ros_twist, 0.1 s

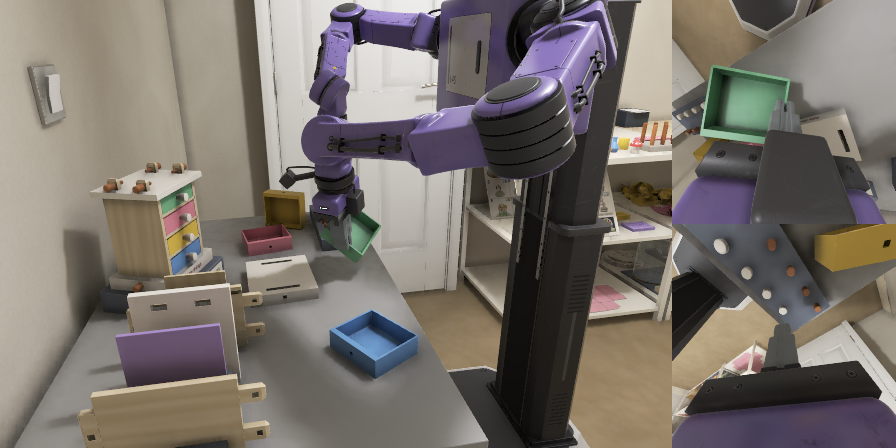R 365 -179 118, -8 -15 -98, 88 -48 0, 0. L 402 125 75, -11 -24 -96, 56 78 -26, 2. Base. Camera 520 936 428, -12 -92 -36, -99 14 -3

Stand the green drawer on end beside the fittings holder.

right_twist: {linear: {x: 0.000, y: 0.000, z: 0.000}, angular: {x: 0.00, y: 0.00, z: 0.00}}
right_gripper: {position: 0.000}
left_twist: {linear: {x: 0.031, y: -0.082, z: 0.038}, angular: {x: -0.45, y: -0.44, z: -0.43}}
left_gripper: {position: 0.000}
cmd_vel: {linear: {x: 0.000, y: 0.000}, angular: {z: 0.00}}
